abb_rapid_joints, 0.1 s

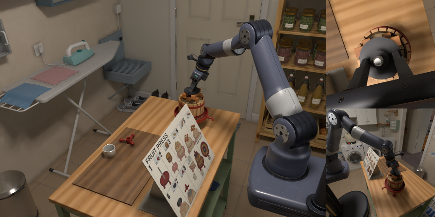R joints 41 49 65 16 51 -47, 551 -367 232, 35 -2 -94, -5 -100 0, 46. Torso joints 585. Base. Camera 127 928 942, 36 -77 -52, -91 -40 -3
MoveAbsJ [41.3,48.6,65.2,16.3,50.8,-47.0], vmax, fine, tool0;
g_MoveTo 46.1;
Set_torso [585.5];
Set_base [0.0,0.0,0.0];

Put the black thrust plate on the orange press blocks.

MoveAbsJ [41.4,48.2,65.4,16.4,51.1,-47.0], vmax, fine, tool0;
Set_base [0.0,0.1,0.0];
